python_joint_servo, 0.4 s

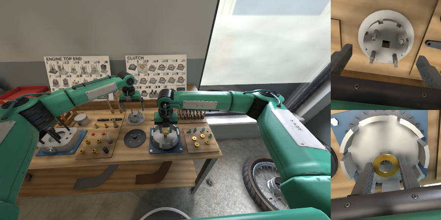R joints 87 24 -91 106 -93 89 83, 522 -33 68, 0 0 -100, -2 -100 0, 42. L joints 89 29 -90 77 89 -89 47, 699 162 83, 1 -1 -100, 2 100 -1, 110. Torso joints 555. Base. Camera 141 -5 546, 75 -5 -65, -7 -100 0
right.servo_j([1.520, 0.425, -1.585, 1.846, -1.630, 1.548, 1.444])
right.gripper.move(0.042)
left.servo_j([1.546, 0.503, -1.564, 1.341, 1.545, -1.549, 0.822])
left.gripper.move(0.110)
torso.move(0.555)
base.move(0.000, 0.000, 0.000)

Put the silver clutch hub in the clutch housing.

right.servo_j([1.496, 0.414, -1.601, 1.832, -1.657, 1.528, 1.443])
right.gripper.move(0.030)
left.servo_j([1.479, 0.497, -1.576, 1.323, 1.500, -1.492, 0.812])
